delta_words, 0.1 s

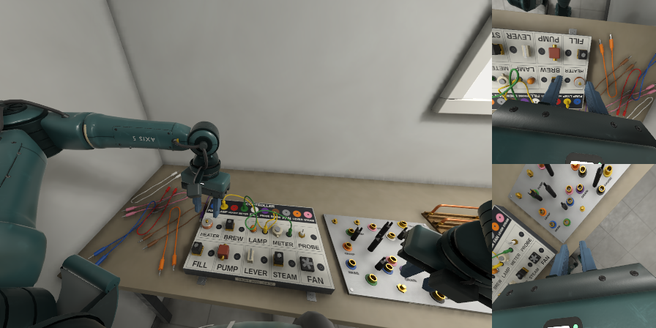R 324 350 135, 17 97 19, 73 1 -69, 22. L -107 360 303, -9 99 -9, -96 -6 28, 44. Base. Head 20 34. Camera 537, 0 56 83, 100 0 0

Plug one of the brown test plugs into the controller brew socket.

R right 0 tipaway 0 L left 58 down 21 away 6 tipnear 12 cw 2 tipleft 4 B500500500 E499500
